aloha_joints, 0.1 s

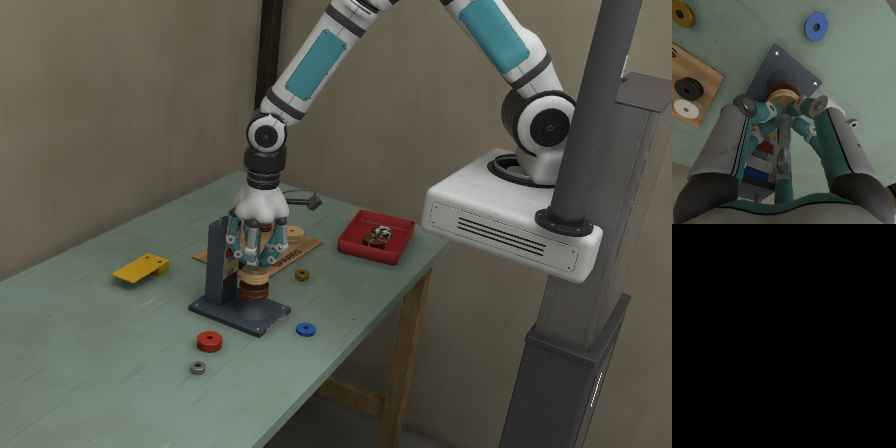R joints -33 37 114 0 29 -43, 458 261 129, 0 0 -100, 24 97 0, 21, tips 0 -18 145, 18 -6 145, 11 15 145, -11 15 145, -18 -6 145. Torso joints 788. Camera -269 1315 789, 43 -80 -41, -85 -52 12
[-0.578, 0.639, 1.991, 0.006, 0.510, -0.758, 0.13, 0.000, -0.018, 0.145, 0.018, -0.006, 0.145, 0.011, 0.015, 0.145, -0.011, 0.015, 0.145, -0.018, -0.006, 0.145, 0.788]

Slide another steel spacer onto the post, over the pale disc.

[-0.578, 0.664, 1.988, 0.006, 0.485, -0.757, 0.04, 0.000, -0.013, 0.142, 0.009, -0.004, 0.141, 0.006, 0.007, 0.141, -0.008, 0.009, 0.142, -0.009, -0.003, 0.140, 0.788]
